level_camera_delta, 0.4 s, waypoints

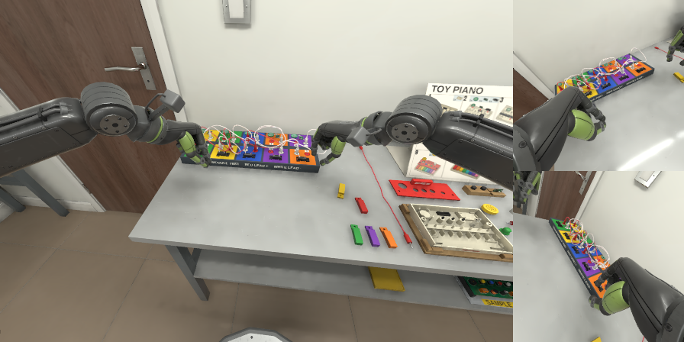R 170 322 416, -17 97 16, -48 -23 85, 10, tips 15 29 124, 15 65 126, 6 44 74, -10 41 66, -22 39 59. L -127 309 381, 38 92 -7, -18 0 -98, 0, tips 14 -37 124, 19 -48 125, 6 -44 68, -10 -41 61, -21 -40 55. Base. Head 6 42. Camera 464, 0 67 74, 100 0 0

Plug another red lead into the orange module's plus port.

R503491455477548521500t500500500i500500500m500500500r500500500l500500500 L539496496500493500500t500497499i500498500m500500500r500500500l500500500 B500500500
